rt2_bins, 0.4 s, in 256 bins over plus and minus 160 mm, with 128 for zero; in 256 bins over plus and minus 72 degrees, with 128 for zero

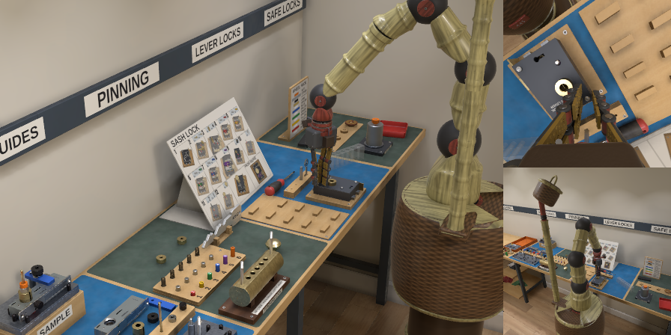R 438 88 67, 0 1 -100, 47 88 1, 17. Base. Camera -401 2091 1137, 43 -79 -43, -88 -48 0

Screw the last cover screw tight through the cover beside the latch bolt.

0 128 128 127 127 128 127 254 128 128 128
